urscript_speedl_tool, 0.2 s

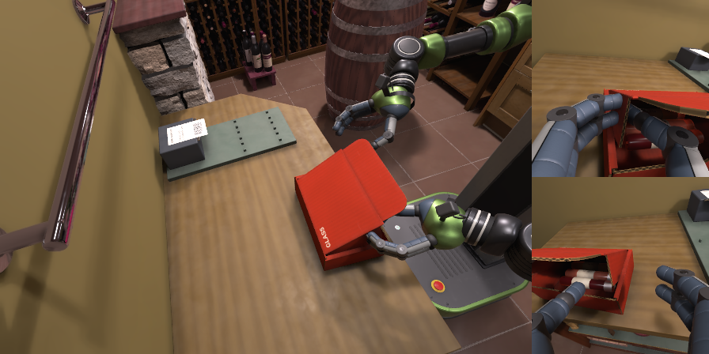R 152 460 455, -77 43 -47, -48 8 87, 79, tips 0 -49 145, 12 48 147, -12 47 147. L 145 484 220, -96 28 -1, -3 -7 100, 0, tips 0 8 143, 12 -5 142, -12 -7 145. Base. Camera 1410, -10 78 61, 99 12 0

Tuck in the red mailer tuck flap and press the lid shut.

speedl(in_tool([0.217, 0.017, -0.060, 0.45, -1.64, -0.17]), a=5) # right
rq_move(94) # right
set_thumb([0.000, 0.000, 0.000]) # right
set_index([0.000, 0.000, 0.000]) # right
set_middle([0.000, 0.000, 0.000]) # right
speedl(in_tool([0.000, 0.000, 0.000, 0.00, 0.00, 0.00]), a=5) # left
rq_move(255) # left
set_thumb([0.000, 0.000, 0.000]) # left
set_index([0.000, 0.000, 0.000]) # left
set_middle([0.000, 0.000, 0.000]) # left
set_base([0.000, 0.000, 0.00])
